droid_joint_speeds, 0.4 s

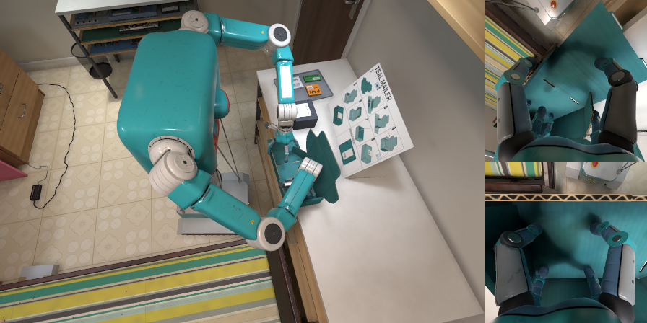R joints 49 34 -63 87 58 -84 1, 447 -169 15, 0 0 -100, 55 84 0, 93, tips 0 -53 123, 53 0 123, 0 54 123, -53 0 123. L joints 74 27 -94 96 72 -54 7, 388 12 45, 4 -24 -97, -15 96 -24, 107, tips 0 60 123, 61 0 124, 0 -60 123, -74 0 123. Torso joints 496. Base. Camera 220 -542 1014, -1 46 -89, 100 0 -1

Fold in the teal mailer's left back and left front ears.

[0.00, 0.00, 0.00, 0.00, 0.00, 0.00, 0.00, 0.26, 0.000, 0.000, 0.000, 0.000, 0.000, 0.000, 0.000, 0.000, 0.000, -0.003, 0.000, -0.001, 0.00, -0.02, 0.02, -0.08, 0.05, 0.00, -0.04, 0.35, 0.000, -0.013, 0.000, -0.002, 0.000, 0.001, 0.000, 0.039, 0.001, 0.004, 0.000, 0.000, 0.000, 0.000, 0.000, 0.000]
